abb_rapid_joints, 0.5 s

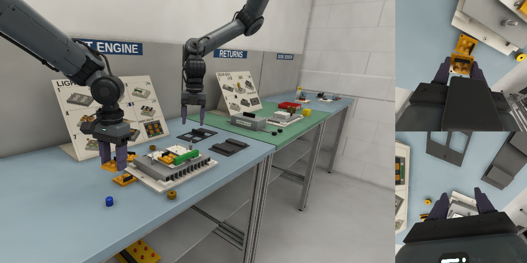R joints 47 42 -97 104 -60 -38 18, 292 -183 114, 0 0 -100, -81 -59 0, 61. L joints 35 44 -93 102 -50 -44 58, 248 191 72, 0 0 -100, -96 -27 0, 49. Torso joints 742. Base. Camera -316 488 381, 62 -72 -32, -74 -67 5
T_ROB_R: MoveAbsJ [47.5,41.5,-97.1,104.0,-59.5,-38.2,17.6], vmax, fine, tool0;
T_ROB_R: g_MoveTo 61.0;
T_ROB_L: MoveAbsJ [35.4,43.6,-92.7,102.0,-50.2,-44.4,57.9], vmax, fine, tool0;
T_ROB_L: g_MoveTo 48.9;
Set_torso [741.7];
Set_base [0.0,0.0,0.0];

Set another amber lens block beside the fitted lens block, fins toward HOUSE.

T_ROB_R: MoveAbsJ [47.5,41.5,-97.2,103.9,-59.4,-38.2,17.5], vmax, fine, tool0;
T_ROB_L: MoveAbsJ [27.2,31.9,-77.9,101.7,-69.8,-54.4,113.7], vmax, fine, tool0;
T_ROB_L: g_MoveTo 39.1;
Set_torso [742.7];
